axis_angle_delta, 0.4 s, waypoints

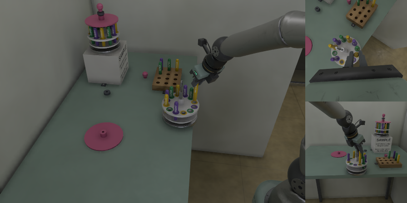R 352 -386 173, 32 -39 -87, -77 -64 0, 15. Base. Camera 378 486 767, 13 -77 -62, -99 -15 -2

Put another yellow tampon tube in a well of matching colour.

position: 0.0 0.0 -0.4; gripper: 1.4
